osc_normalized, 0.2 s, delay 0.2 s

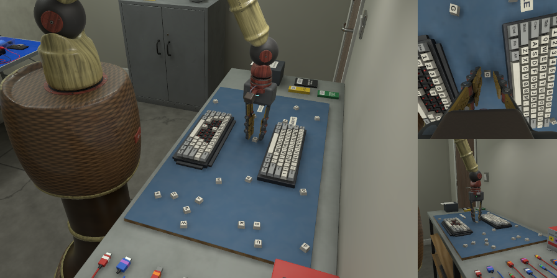R 587 56 45, 0 0 -100, 93 -36 0, 28. Base. Camera 532 -876 657, -9 82 -57, 99 11 0

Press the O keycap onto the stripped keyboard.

[-0.002, 0.000, 0.001, 0.000, 0.000, 0.000, 0.85, 0.000, 0.000, 0.000]
